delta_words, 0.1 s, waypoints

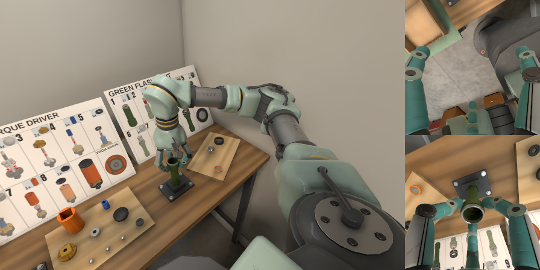R -91 452 419, 0 100 0, -99 0 13, 39, tips 0 -27 147, 24 13 147, -24 14 147. L -293 213 -60, 0 100 0, 72 0 70, 142, tips 0 82 147, 71 -41 147, -71 -41 147. Base. Head -44 39. Camera 579, 0 63 78, 100 0 0

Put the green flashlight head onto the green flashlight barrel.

R right 0 ccw 36 open 7t500496500i502502500m498502500 L right 0 tipaway 0 B500500500 E503500
